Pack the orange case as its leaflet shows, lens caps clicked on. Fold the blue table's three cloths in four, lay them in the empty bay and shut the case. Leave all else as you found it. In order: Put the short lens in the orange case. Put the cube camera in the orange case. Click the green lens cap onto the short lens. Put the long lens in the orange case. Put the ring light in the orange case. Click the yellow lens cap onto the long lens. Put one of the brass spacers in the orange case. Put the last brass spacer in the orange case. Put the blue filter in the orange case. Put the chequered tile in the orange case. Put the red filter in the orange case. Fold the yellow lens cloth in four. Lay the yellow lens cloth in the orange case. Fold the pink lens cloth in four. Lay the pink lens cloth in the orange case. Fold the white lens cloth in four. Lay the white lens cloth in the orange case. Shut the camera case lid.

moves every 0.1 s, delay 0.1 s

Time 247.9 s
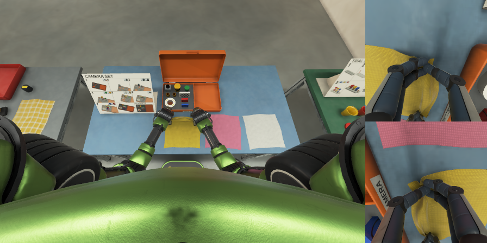C569 R524735336500600497502497400000t500500640i512503644m488504644e555655243 L475736337500600495498505600000t500503641i512495644m488497644e446655245 E500569

R500494498 L500494498
R500492498499500500500 L500492498i500514493
R500490497 L500490497
R500489498 L500490497m500512494
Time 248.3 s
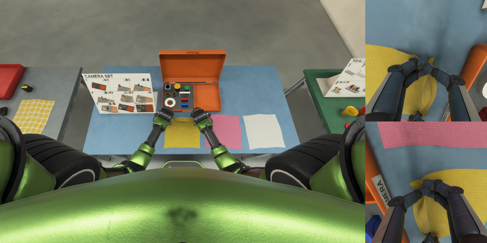C569 R524734336500600497502497400000t500500640i512503644m488503644e556655243 L475734337500600495498505600000t500502641i512495644m488498643e445655244 E500569

R500490497 L500489497
R500490498 L500489497
R500490497499500500500 L500489497501500500500
R500490497 L500490497
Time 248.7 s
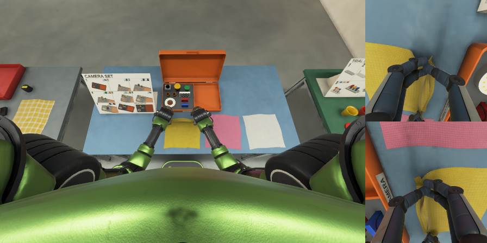C569 R524731336500600497502497400000t500500640i512503644m488503644e556655242 L475731336500600495498505600000t500502641i512495644m488498643e445655243 E500569

R500491497 L500491498
R500493498 L500492498
R500495498
hold
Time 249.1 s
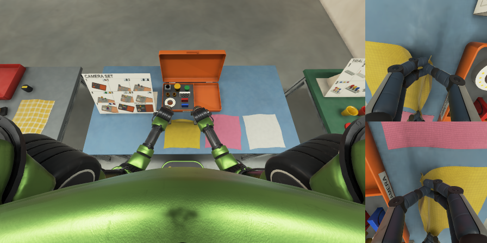C569 R524728335500600496502496400000t500500640i512503644m488503644e556655241 L475728336500600496498504600000t500502641i512495644m488498643e444655242 E500569

hold
hold
hold
R500498497 L500498496
R500496494 L500496493
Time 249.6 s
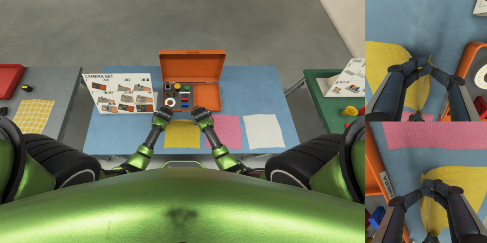C569 R524728335500600496502496400000t500500640i512503644m488503644e556655241 L475728336500600496498504600000t500502641i512495644m488498643e444655241 E500569

R500492489 L500493489
R500490486 L499490485
R500488484 L499489483
R500488483 L499488482
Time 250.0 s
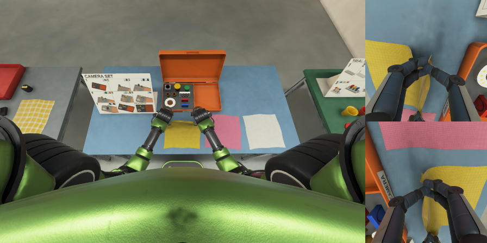C569 R524726332500600496502496400000t500500640i512503644m488503644e557654239 L475726332500600496498504600000t500502641i512495644m488498643e443654239 E500569

R500488482 L499489481
R500489481 L499489481
R500492480 L499491481
R500493480 L499492480
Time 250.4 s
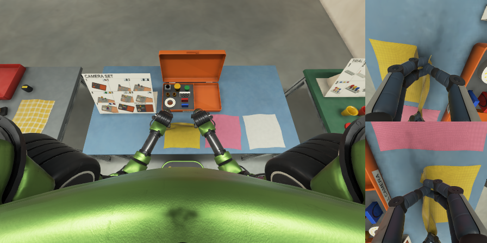C569 R524722327500600496502496400000t500500640i512503644m488503644e559654234 L475722327500600496498504600000t500502641i512495644m488498643e441654234 E500569

R500495479 L499494479
R500496479 L499495479
R500497478 L499496478
R500498479 L499498478
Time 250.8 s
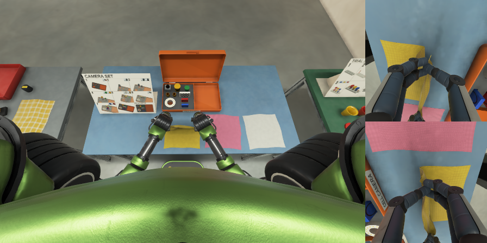C569 R524721321500600496502496400000t500500640i512503644m488503644e562653229 L474721321500600496498504600000t500502641i512495644m488498643e438653229 E500569

R500500478 L499499478
R500501479 L499500478
R500502479 L499501478
R500503479 L499503479
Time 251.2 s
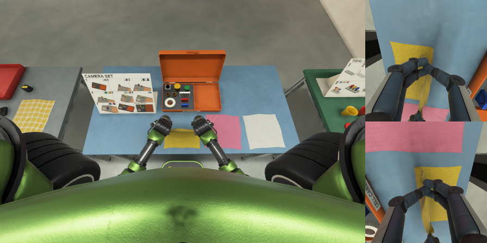C569 R525719318500600496502496400000t500500640i512503644m488503644e566651228 L475719318500600496498504600000t500502641i512495644m488498643e436651228 E500569

R501505479 L500505479
R501506480 L500506480
R500508481 L500507480
R500509481 L500509481
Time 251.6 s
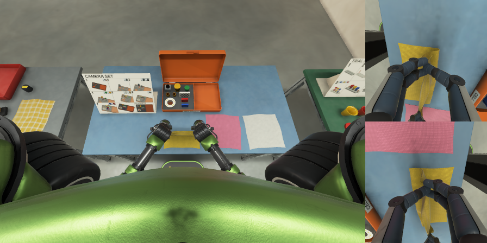C569 R525721311500600496502496400000t500500640i512503644m488503644e571649224 L475721311500600496498504600000t500502641i512495644m488498643e431649223 E500569

R500511482 L500511482
R500513483 L499513483
R500514485 L500514484
R500514486 L500515485
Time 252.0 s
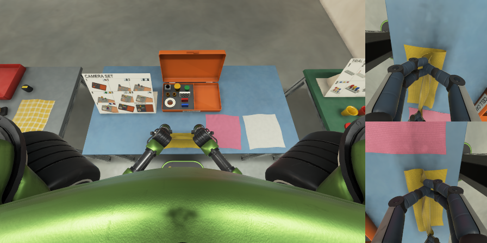C569 R525724306500600496502496400000t500500640i512503644m488503644e573648222 L475724306500600496498504600000t500502641i512495644m488498643e429648222 E500569

R501514487 L500515486
R501514488 L500515488
R501513491 L500513492
R500512494 L500512495
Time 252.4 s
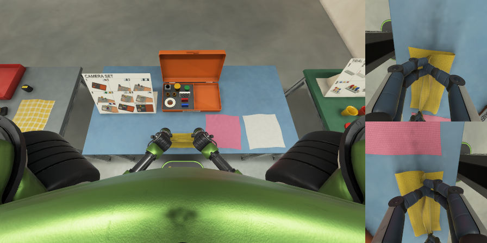C569 R525729302500600496502496400000t500500640i512503644m488503644e576647221 L475729302500600496498504600000t500502641i512495644m488498643e426647221 E500569

R500510497 L500510497
R500507499 L500508498
hold
R500502499
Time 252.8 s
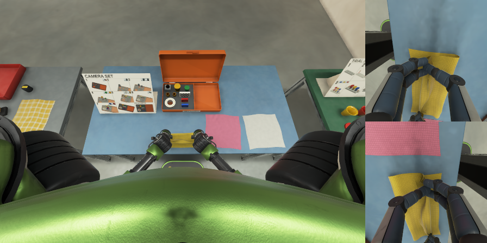C569 R525732301500600496502496400000t500500640i512503644m488503644e576648222 L475732301500600496498504600000t500503641i512495644m488498643e426647221 E500569

hold
L500500500
hold
R500500500
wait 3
R500500500
hold
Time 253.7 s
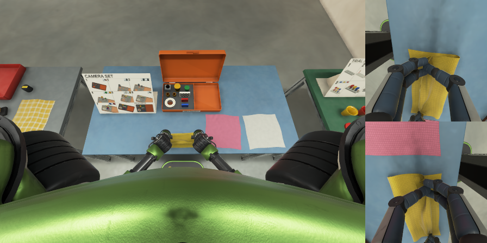C569 R525732301500600496502496400000t500500640i512503644m488503644e576648222 L475732301500600496498504600000t500503641i512495644m488498643e426647221 E500569

hold
R500500499t500511494i500488495m500488495 L500500499t500487493i500512494m500510495
R500500498t500502499i500497498m500497498 L500500498t500496498i500504498m500502499
R500500497t500491504i500506502m500506502 L500499497t500507503i500496501m500493502
R500499496t500487505i500510502m500509502 L500499496t500512505i500491503m500488503
R500499495t500485504i500511502m500511502 L500499495t500515505i500488503m500488503
R500499495501500500500t500491502i500507501m500507501 L500500495t500509503i500492502
